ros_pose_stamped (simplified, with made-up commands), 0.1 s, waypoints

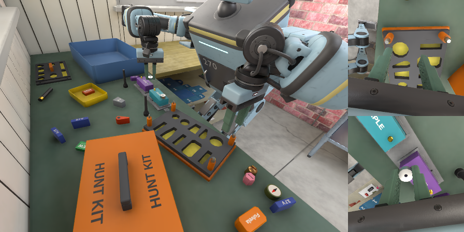R 405 -135 87, 0 0 -100, 92 -38 0, 20. L 385 319 136, -1 1 -100, 100 0 -1, 45. Base. Camera 725 497 419, -47 -63 -62, -83 56 7
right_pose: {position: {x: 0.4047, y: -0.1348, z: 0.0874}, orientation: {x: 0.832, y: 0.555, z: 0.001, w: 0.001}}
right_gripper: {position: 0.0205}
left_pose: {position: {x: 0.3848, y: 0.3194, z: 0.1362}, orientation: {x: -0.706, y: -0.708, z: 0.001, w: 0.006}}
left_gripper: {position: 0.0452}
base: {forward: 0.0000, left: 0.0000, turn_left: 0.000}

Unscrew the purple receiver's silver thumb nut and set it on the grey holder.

right_pose: {position: {x: 0.3797, y: -0.0861, z: 0.0897}, orientation: {x: 0.937, y: 0.350, z: 0.000, w: 0.001}}
right_gripper: {position: 0.0109}
left_pose: {position: {x: 0.3849, y: 0.3190, z: 0.1366}, orientation: {x: -0.706, y: -0.708, z: 0.001, w: 0.006}}
base: {forward: 0.0002, left: -0.0004, turn_left: 0.001}
